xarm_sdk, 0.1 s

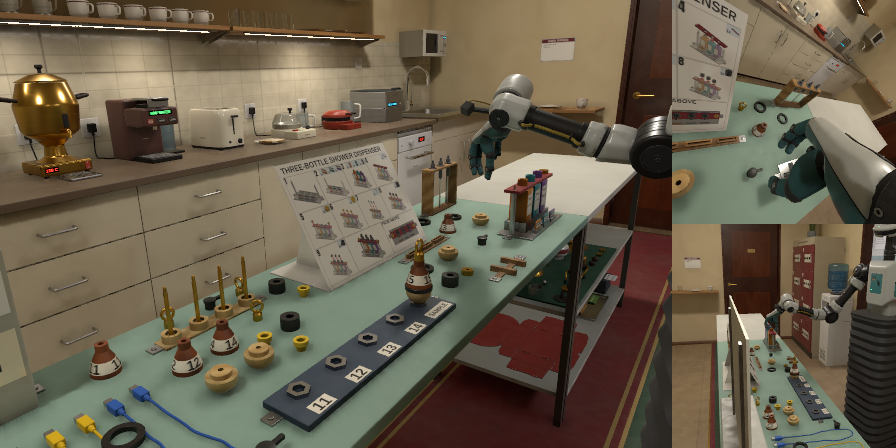R 510 -459 204, 0 -1 -100, 57 -82 0, 43, tips 15 18 124, 24 76 125, 6 75 126, -10 40 66, -21 39 60. Base. Camera 306 826 459, 42 -86 -29, -90 -43 -3
arm.set_servo_cartesian([509.9, -459.1, 203.6, 179.8, 0.3, 34.6])
arm.set_gripper_position(376)
arm.move_thumb(15.0, 17.8, 124.3)
arm.move_index(23.5, 75.7, 125.4)
arm.move_middle(6.1, 74.9, 125.6)
arm.move_ring(-9.8, 40.1, 65.8)
arm.move_little(-21.4, 39.0, 59.5)
base.move(0.0, 0.0, 0.0)

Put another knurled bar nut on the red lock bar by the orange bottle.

arm.set_servo_cartesian([509.7, -459.5, 203.8, 179.9, 0.1, 34.6])
arm.move_thumb(15.4, 17.2, 124.3)
arm.move_index(23.5, 75.6, 125.4)
arm.move_middle(6.0, 75.1, 125.6)
arm.move_little(-21.2, 39.1, 59.5)
base.move(-2.0, 27.1, 1.3)
